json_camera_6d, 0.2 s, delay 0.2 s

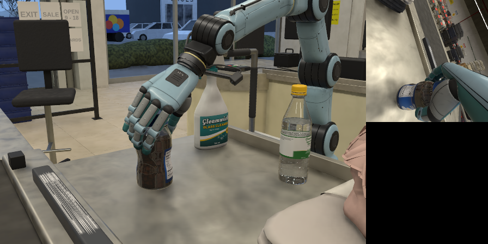R -57 37 776, -37 83 42, -44 24 -86, 71, tips 18 13 148, 25 102 149, 4 102 149, -15 95 145, -33 104 130. Camera 340, -1 -97 -26
{"arm": {"position": [-0.057, 0.037, 0.776], "rotation": [0.818, 0.502, -0.282, -0.444, 0.238, -0.864], "gripper": 0.071, "thumb": [0.018, 0.013, 0.148], "index": [0.025, 0.102, 0.149], "middle": [0.004, 0.102, 0.149], "ring": [-0.015, 0.095, 0.145], "little": [-0.033, 0.104, 0.130]}}

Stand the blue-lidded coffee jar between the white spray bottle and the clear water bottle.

{"arm": {"position": [-0.058, 0.021, 0.771], "rotation": [0.817, 0.503, -0.282, -0.444, 0.237, -0.864], "gripper": 0.056, "thumb": [0.019, 0.042, 0.143], "index": [0.024, 0.085, 0.148], "middle": [0.005, 0.090, 0.147], "ring": [-0.015, 0.094, 0.145], "little": [-0.033, 0.102, 0.130]}}
